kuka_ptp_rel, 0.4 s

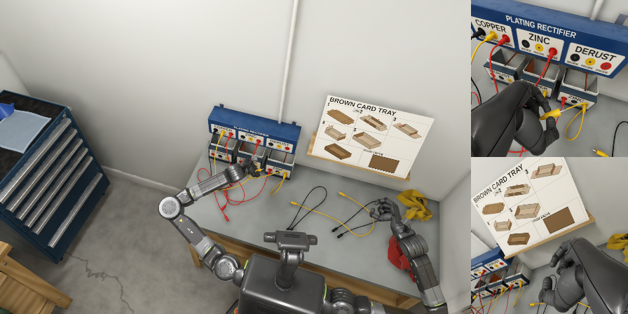R joints 147 89 -97 124 -77 54 -93, 425 -261 371, 31 85 -42, 94 -35 -1, 9, tips 17 29 106, 18 64 108, 6 43 74, -10 40 66, -22 39 59. L joints 125 65 -99 113 79 -64 102, 544 237 216, 24 -60 -77, -82 -54 17, 1, tips 19 -35 106, 19 -57 108, 6 -45 63, -10 -43 56, -22 -42 50. Torso joints 197. Base. Camera -366 38 1602, 56 19 -81, 31 -95 -1

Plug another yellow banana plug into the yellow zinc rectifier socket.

R: PTP_REL {A1 0.23, A2 -0.13, A3 0.22, A4 -0.13, A5 0.15, A6 0.26, A7 0.07}
L: PTP_REL {A1 4.19, A2 -6.46, A3 -2.19, A4 -7.25, A5 0.36, A6 -14.61, A7 17.95}
L: GRIP(0.0)
L: SET_thumb({thumb_x 0.6, thumb_y -0.8, thumb_z -1.0})
L: SET_index({index_x 0.5, index_y 0.6, index_z -1.0})
L: SET_ring({ring_x 0.2, ring_y -1.3, ring_z -0.9})
SET_torso({t1 -1.5})
